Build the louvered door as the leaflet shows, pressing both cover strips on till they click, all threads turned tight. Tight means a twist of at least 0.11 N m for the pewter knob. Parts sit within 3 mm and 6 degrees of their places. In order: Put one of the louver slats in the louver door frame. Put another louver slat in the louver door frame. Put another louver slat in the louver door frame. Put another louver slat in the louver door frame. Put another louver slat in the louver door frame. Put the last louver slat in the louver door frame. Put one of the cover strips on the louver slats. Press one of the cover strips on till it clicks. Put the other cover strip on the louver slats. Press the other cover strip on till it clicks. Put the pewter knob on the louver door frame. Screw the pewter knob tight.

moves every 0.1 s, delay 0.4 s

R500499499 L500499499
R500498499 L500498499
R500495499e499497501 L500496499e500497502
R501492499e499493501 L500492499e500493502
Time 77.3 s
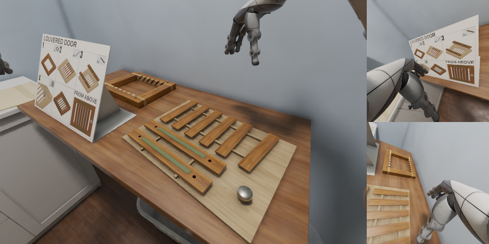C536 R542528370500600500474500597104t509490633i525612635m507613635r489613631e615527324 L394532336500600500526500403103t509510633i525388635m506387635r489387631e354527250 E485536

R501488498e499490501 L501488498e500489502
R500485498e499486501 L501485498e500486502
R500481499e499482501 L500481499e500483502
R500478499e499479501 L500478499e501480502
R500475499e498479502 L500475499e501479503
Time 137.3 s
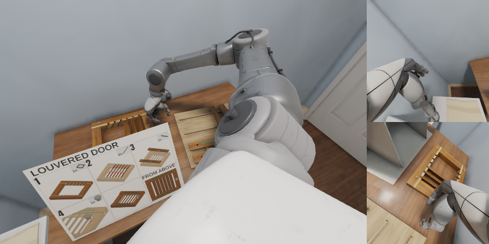C550 R480647383540591515414542473028t514520634i516581635m507547580r489544571e559558374 L350526247500600500581500441103t509510633i525388635m506387635r489387631e373522155 E446550

R554502511497501510500
R555502511497501509500
R554502511497501509500
R553502511498502509500
R553502510498502509500
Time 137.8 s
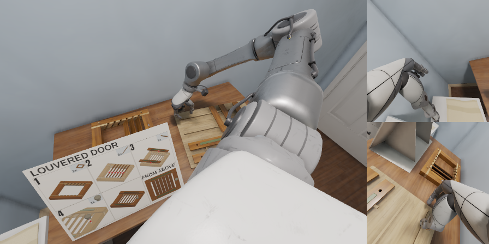C550 R507648389523597508407525472028t514520634i516581635m507547580r489544571e581545365 L350526247500600500581500441103t509510633i525388635m506387635r489387631e373522155 E446550

R552503509497501509500
R543507507498500508500
R533512505499501505500
R520517503499501503500
R509519500
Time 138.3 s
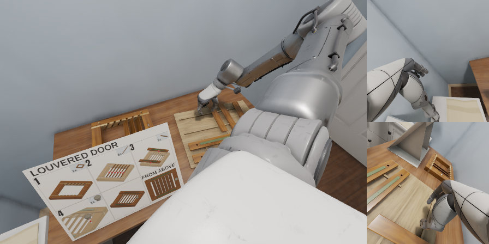C550 R535649395507600502404507473028t514520634i516581635m507547580r489544571e592536356 L350526248500600500581500441103t509510633i525388635m506387635r489387631e372522155 E446550

R502512499
hold
R500499498
hold
hold
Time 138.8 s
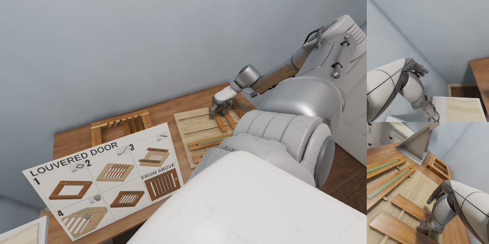C550 R549657398497600499403497474028t514520634i516581635m507547580r489544571e597547353 L350526248500600500581500441103t509510633i525388635m506387635r489387631e372522155 E446550

hold
R500499498
R499498497
hold
hold
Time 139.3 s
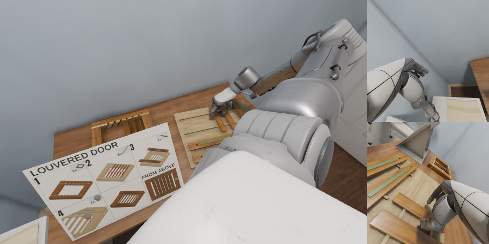C550 R549658398498600500403498474028t514520634i516581635m507547580r489544571e598548353 L350526248500600500581500441103t509510633i525388635m506387635r489387631e372522155 E446550

hold
hold
R500505499
R500511499
R500511498
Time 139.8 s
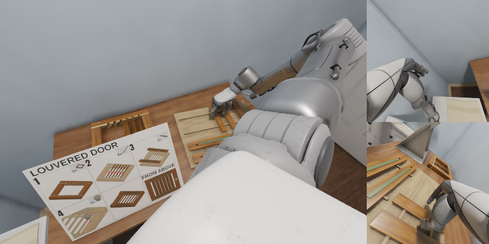C550 R549658398498600500403498474028t514520634i516581635m507547580r489544571e598548353 L350526248500600500581500441103t509510633i525388635m506387635r489387631e372522155 E446550

R500509498
R501507498
R500505499
hold
hold
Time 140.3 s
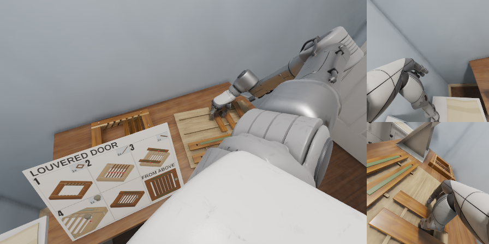C550 R549662398498600499403497474028t514520634i516581635m507547580r489544571e598552352 L350526248500600500581500441103t509510633i525388635m506387635r489387631e372522155 E446550

hold
Rt500503500i500497500
R501498498t501505500i500495500
hold
Rt501504500i500495500
Rt501504500i500495500
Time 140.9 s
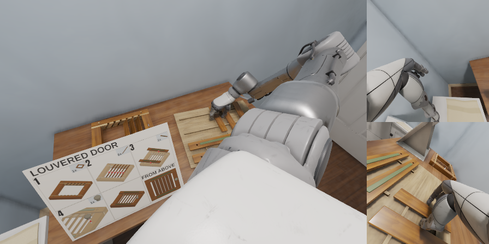C550 R549664398498600499403498474028t514520634i516581635m507547580r489544571e598555352 L350526248500600500581500441103t509510633i525388635m506387635r489387631e372522155 E446550

hold
Rt501504500i500495500
Rt500501500i500497500
Rt500506499i501493499m500500498r500500499
Rt501510498i502489497m500500496r500500497
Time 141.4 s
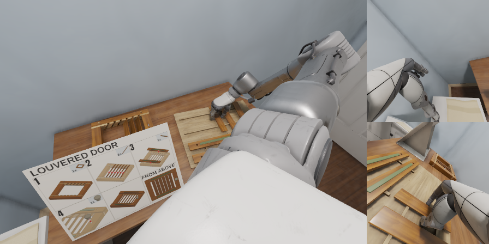C550 R549664398498600500403498474019t514526634i516575635m507547580r489544571e598554352 L350526248500600500581500441103t509510633i525388635m506387635r489387631e372522155 E446550

Rt501511497
Rt501513497i501488497m500500497r500500497
Rt501513497m500500497r500500497
Rt501512497m500500497r500500497
Rt501512497m500500497r500501497
Rt501512497m500500497r500501497
Rt501512498m500500497r500501497
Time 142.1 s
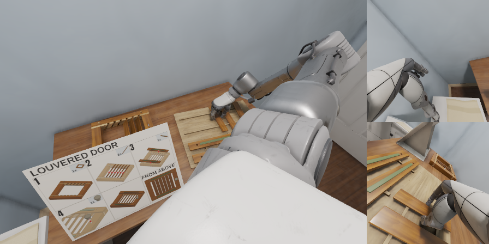C550 R549664398498600500403498474016t515527634i517572635m507547576r489544568e598555352 L350526248500600500581500441103t509510633i525388635m506387635r489387631e372522155 E446550

Rt501512498m500500497r500501497
Rt501512498m500501497
Rt501512497r500501498
Rt501512497r500501499
Rt501512497m500501499
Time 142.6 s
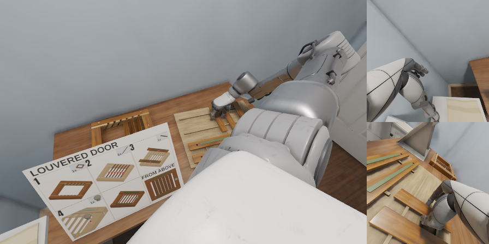C550 R549664398498600500403498474016t515528634i516573635m507547572r489545564e598555352 L350526248500600500581500441103t509510633i525388635m506387635r489387631e372522155 E446550

Rt501512497
R500496499t501512497
R500493499t501512497
R500488498t501512497
R500483498t501512497
R499476498t501512497
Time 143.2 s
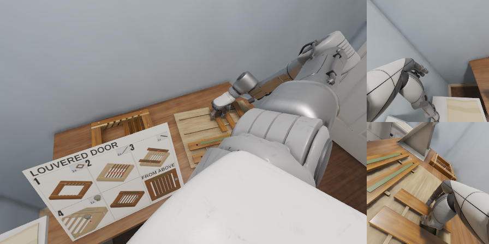C550 R549664398498600500403498474017t515528634i516573635m507549568r489546560e598554352 L350526248500600500581500441103t509510633i525388635m506387635r489387631e372522155 E446550

R496468497500499499500t500512498
R482469495501499497500t500512498
R464480490502499494500t500512498
R452490487502499492500t500512497
R448495487502499492500t500512497
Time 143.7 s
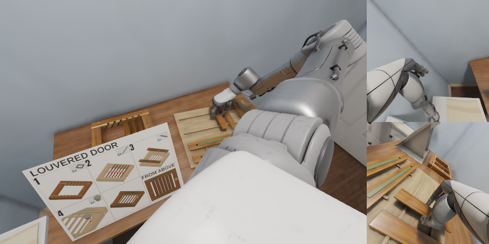C550 R549657398498600500403498474017t515528634i516573635m507549568r489546560e597547353 L350526248500600500581500441103t509510633i525388635m506387635r489387631e372522155 E446550

R448497488503499492500t500512497
R448498487503499492500t500512497
R448497486503499492500t500512497
R447498486503499491500t500512497
R446498487502499491500t500512497
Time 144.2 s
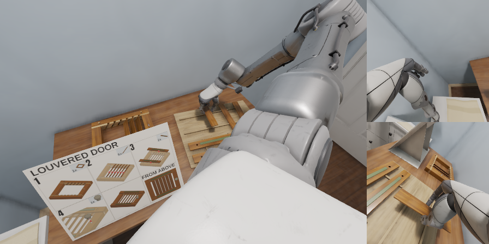C550 R530648394509600503404510472017t515528634i516573635m507549568r489546560e590536358 L350527248500600500581500441103t509510633i525388635m506387635r489387631e372522156 E446550

R446497488503499491500t500512497
R447497488503499491500t500512497
R448497487503499491500t500512497
R448498487503499491500t500512497
R447498487503499491500t500512497
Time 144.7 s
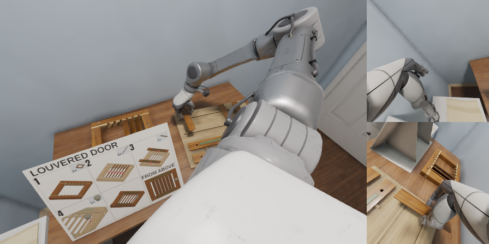C550 R505648388524597508408525472017t515528634i516573635m507549568r489546560e578547367 L350526248500600500581500441103t509510633i525388635m506387635r489387631e372522155 E446550

R447498486503499492500t500512497
R448499486504499492500t500512497
R447499486504498491500t500512497
R448499486503498491500t500512497
R448499486503499492500t500512497
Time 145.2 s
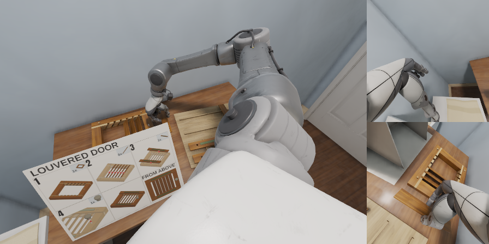C550 R475648381542590514415544472017t515528634i516573635m507549568r489546560e553560376 L350526247500600500581500441103t509510633i525388635m506387635r489387631e373522155 E446550

R449500487504499492500t500512497i502487497
R454501488503498492500t500512497
R462503489502498494500t500512497
R474508492502499496500t500512497
R487514496t500512497i502488497
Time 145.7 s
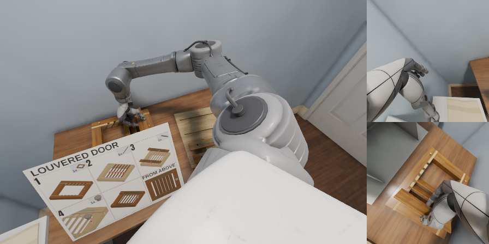C550 R447648375556581520424559473017t515528634i516573635m507549568r489546560e519569376 L350527247500600500581500441103t509510633i525388635m506387635r489387631e373522155 E446550

R496514498501500500500t500512497
Rt500512497
R502501500t499512498
Rt499512498
Rt499512498
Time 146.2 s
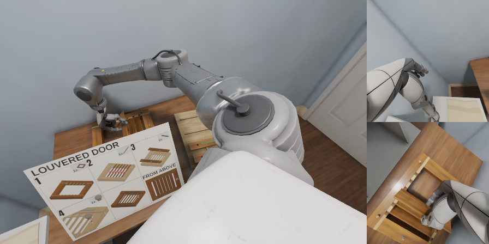C550 R430651371564573523431568474017t515528634i516573635m507549568r489546560e496573370 L350527247500600500581500441103t509510633i525388635m506387635r489387631e374522155 E446550

Rt499512497
Rt500512497
Rt500512497
Rt500512497
Rt500512497
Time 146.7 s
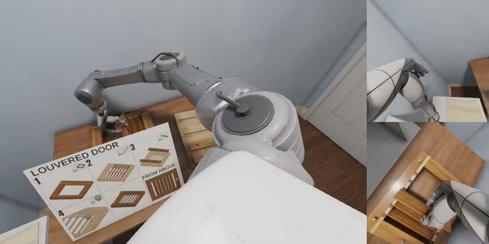C550 R429653371564573524431568474017t515527634i517573636m507549568r489546560e495574369 L350527247500600500581500441103t509510633i525388635m506387635r489387631e373522155 E446550

Rt500512497
R502499500t500512497
Rt500512497
Rt500512497
R501499500t500512497
Rt500512497
R501500500t500512497
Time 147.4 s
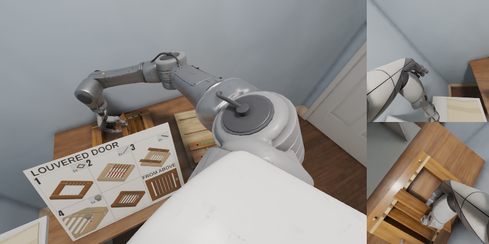C550 R429653371564573524431568474017t515528634i517573636m507549568r489546560e495574369 L350527247500600500581500441103t509510633i525388635m506387635r489387631e373522155 E446550

R501505500t500512497
R501511500501501499500t500512497
R501510500t500512497
R501507500t500512497
R501505500t500512497
R501504499t500512497
R500503498t500512497
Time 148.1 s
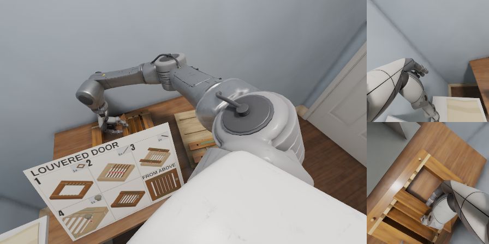C550 R429656371564573524432568475017t515528634i517573636m507549568r489546560e494575368 L350527247500600500581500441103t509510633i525388635m506387635r489387631e373522155 E446550

R498504498t500512497
R497504498t500512497
R496504498t500512497
R496505498t500512497i501488497
R496505497t500512497
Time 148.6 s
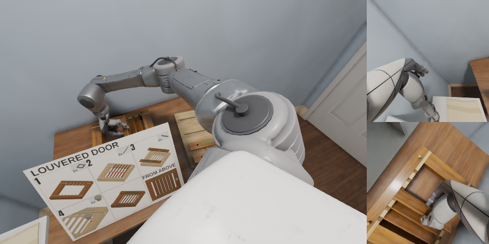C550 R429659371564573524432569476017t515528634i517573636m507549568r489546560e493577367 L350527247500600500581500441103t509510633i525388635m506387635r489387631e373522155 E446550

R497503498t500512498
Rt500512497
Rt500512497
Rt500512497
Rt500509498i501491498
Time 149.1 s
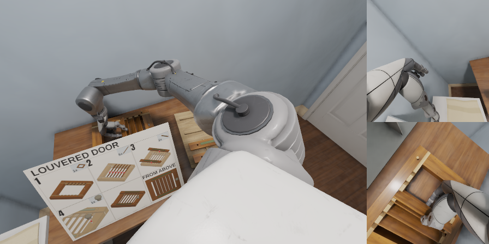C550 R426662370565573524432569476017t515527634i516573635m507549568r489546560e490579365 L350527247500600500581500441103t509510633i525388635m506387635r489387631e373522155 E446550

R502498500t500503500i500497500
Rt500499500i500501500
R501497500
R500495499t500499500i500501500
R499491499t500499500
R498486498t499497500i500503500
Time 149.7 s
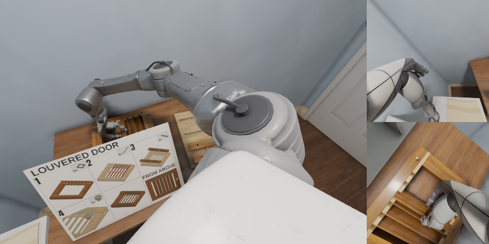C550 R426662370564573524432569476018t515527634i516573636m507549568r489546560e490579365 L350527247500600500581500441103t509510633i525388635m506387635r489387631e373522155 E446550

R498482498t499494500i500506500m500499504r500499503
R500479499t499495500m500498507r500498506
R507472501500500501500i500504500m500498508r500497507
R517468503499500503500m500499508r500498507
R534478508498501505500
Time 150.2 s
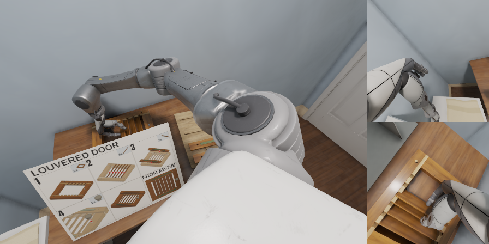C550 R425658370564573524431569476022t514524634i516576636m507549568r489546561e490577366 L350527247500600500581500441103t509510633i525388635m506387635r489387631e373522155 E446550

R549492511497501507500m500501504r500500503
R557499513497501508500
R558501514497501507500
R557501513496502507500r500500501
R556502513496502508500
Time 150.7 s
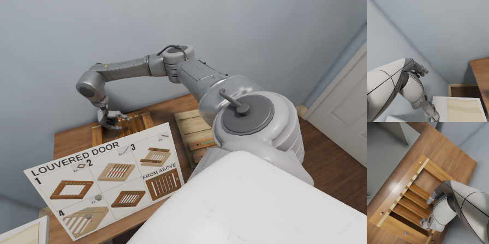C550 R435646372560577523427564475027t514520634i516581636m507546579r489543570e501570372 L350527247500600500581500441103t509510633i525388635m506387635r489387631e374522155 E446550

R556501513497501508500
R557501512497501508500
R557501512497501508500
R557501513497501508500
R556501513497501508500
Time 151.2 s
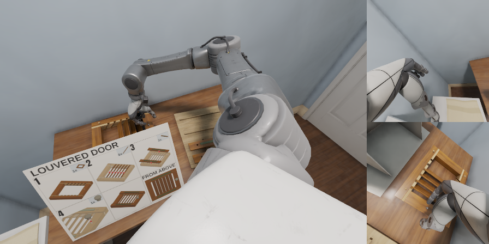C550 R463647379547586518418551473028t514520634i516581636m507547580r489543571e537565378 L350527247500600500581500441103t509510633i525388635m506387635r489387631e373522155 E446550

R556501512496501508500
R555501512496501508500
R555501512497501508500
R556502512497501508500
R557502512497501508500
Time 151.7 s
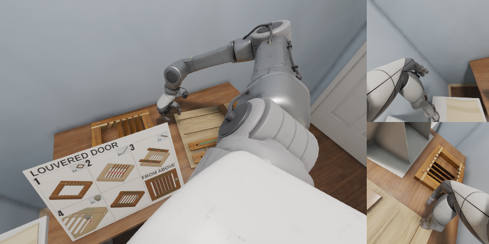C550 R492648385534593513411536472028t514520634i516581636m507547580r489543571e568553371 L350526247500600500581500441103t509510633i525388635m506387635r489387631e373522155 E446550

R557502513498501508500
R557502513498501508500
R557502512498501508500
R556502511498501508500
R556502511498501508500
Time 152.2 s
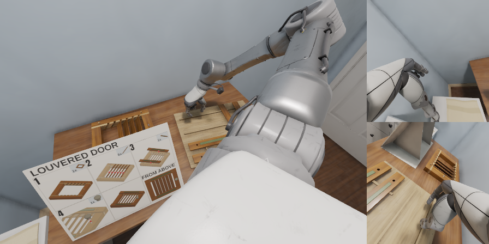C550 R518648391521598507407522472028t514520634i516581636m507547580r489543571e585539362 L350526247500600500581500441103t509510633i525388635m506387635r489387631e372522155 E446550

R554502511497501508500
R547506509498501507500e511518495
R537511506498501505500e511525495
R522517503
R510520500
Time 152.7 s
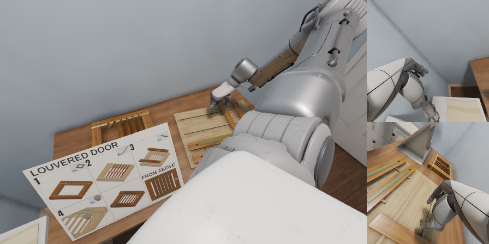C550 R550649400504600502404505473028t514520634i516581636m507547580r489543571e591534356 L350527248500600500581500441103t509510633i525388635m506387635r489387631e372522155 E446550

R502513499500500500500
R500504498
hold
hold
hold
